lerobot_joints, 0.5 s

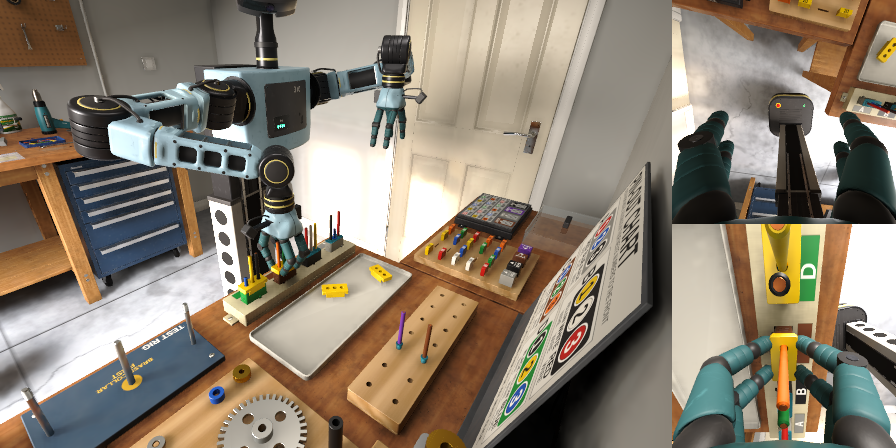R joints 69 92 -84 128 -98 77 48, 345 -352 64, 1 1 -100, -98 19 -1, 20, tips 19 -18 129, 19 18 130, -19 18 130, -19 -18 130. L joints 103 31 -82 105 -75 101 -13, 406 70 262, 0 0 -100, 0 -100 0, 112, tips 19 66 131, 19 -66 131, -19 -66 131, -19 66 131. Torso joints 748. Base. Camera 738 -849 482, -42 78 -46, 88 48 2
{"right_j1.pos": 69.0, "right_j2.pos": 91.6, "right_j3.pos": -84.0, "right_j4.pos": 127.6, "right_j5.pos": -98.5, "right_j6.pos": 77.0, "right_j7.pos": 47.8, "right_grip.pos": 18, "right_thumb_x.pos": 18.7, "right_thumb_y.pos": -18.2, "right_thumb_z.pos": 129.3, "right_index_x.pos": 18.6, "right_index_y.pos": 18.0, "right_index_z.pos": 130.1, "right_middle_x.pos": -18.6, "right_middle_y.pos": 18.0, "right_middle_z.pos": 129.9, "right_ring_x.pos": -18.6, "right_ring_y.pos": -18.3, "right_ring_z.pos": 130.3, "left_j1.pos": 102.8, "left_j2.pos": 30.7, "left_j3.pos": -81.7, "left_j4.pos": 105.3, "left_j5.pos": -75.2, "left_j6.pos": 101.3, "left_j7.pos": -13.1, "left_grip.pos": 100, "left_thumb_x.pos": 18.5, "left_thumb_y.pos": 66.1, "left_thumb_z.pos": 131.0, "left_index_x.pos": 18.6, "left_index_y.pos": -66.1, "left_index_z.pos": 131.0, "left_middle_x.pos": -18.6, "left_middle_y.pos": -66.1, "left_middle_z.pos": 131.0, "left_ring_x.pos": -18.6, "left_ring_y.pos": 66.1, "left_ring_z.pos": 131.0, "t1.pos": 748.3, "forward.pos": 0.0, "left.pos": 0.0, "turn_left.pos": 0.0}

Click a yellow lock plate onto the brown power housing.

{"right_j1.pos": 69.1, "right_j2.pos": 92.0, "right_j3.pos": -83.6, "right_j4.pos": 128.4, "right_j5.pos": -98.1, "right_j6.pos": 77.5, "right_j7.pos": 48.2, "right_grip.pos": 25, "right_thumb_x.pos": 18.8, "right_thumb_y.pos": -23.0, "right_thumb_z.pos": 129.5, "right_index_x.pos": 18.6, "right_index_y.pos": 22.9, "right_index_z.pos": 130.2, "right_middle_x.pos": -18.6, "right_middle_y.pos": 22.8, "right_middle_z.pos": 130.0, "right_ring_x.pos": -18.6, "right_ring_y.pos": -23.3, "right_ring_z.pos": 130.3, "left_j1.pos": 102.9, "left_j2.pos": 30.7, "left_j3.pos": -81.5, "left_j4.pos": 105.4, "left_j5.pos": -75.0, "left_j6.pos": 101.4, "left_j7.pos": -13.0, "left_grip.pos": 100, "left_thumb_x.pos": 18.5, "left_thumb_y.pos": 66.1, "left_thumb_z.pos": 131.0, "left_index_x.pos": 18.6, "left_index_y.pos": -66.1, "left_index_z.pos": 131.0, "left_middle_x.pos": -18.6, "left_middle_y.pos": -66.1, "left_middle_z.pos": 131.0, "left_ring_x.pos": -18.6, "left_ring_y.pos": 66.2, "left_ring_z.pos": 131.0, "t1.pos": 747.2, "forward.pos": 0.0, "left.pos": 0.1, "turn_left.pos": 0.0}
